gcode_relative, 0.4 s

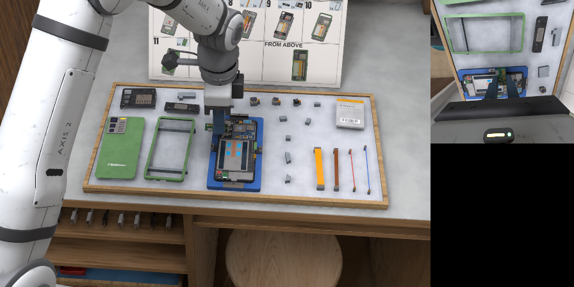R 566 -176 69, 0 0 -100, 99 14 0, 18. Base. Camera -281 -346 912, 68 14 -72, 19 -98 -1

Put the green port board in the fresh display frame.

G91 G1 X-62.5 Y-44.8 Z-9.3 A-0.1 B0.2 C-1.1 S0.0
